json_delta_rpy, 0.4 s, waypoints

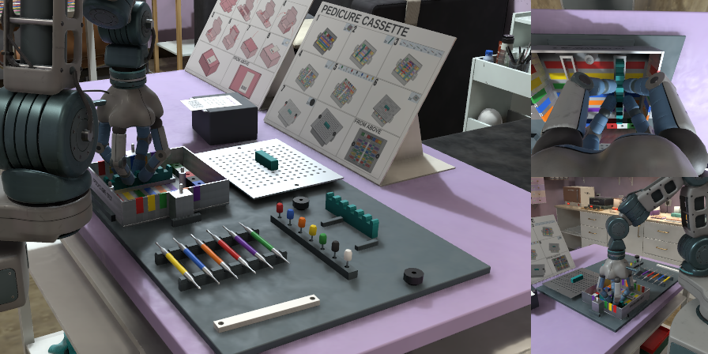R 395 122 48, 1 2 -100, 70 72 2, 21, tips 0 -20 155, 21 0 156, 0 20 156, -20 0 156. Base. Camera -19 -1006 544, 48 79 -39, 86 -51 2

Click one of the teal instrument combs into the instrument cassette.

{"arm": {"position": {"x": 0.0, "y": 0.0, "z": 7.6}, "rotation": {"roll": -0.2, "pitch": 0.3, "yaw": 0.1}, "grip": 0.15, "thumb": {"thumb_x": 0.0, "thumb_y": -1.0, "thumb_z": -0.1}, "index": {"index_x": 2.2, "index_y": 0.0, "index_z": -0.9}, "middle": {"middle_x": 0.0, "middle_y": 2.2, "middle_z": -0.9}, "ring": {"ring_x": -1.1, "ring_y": 0.0, "ring_z": -0.1}}, "base": {"forward": 0.1, "left": 0.0, "turn_left": 0.0}}
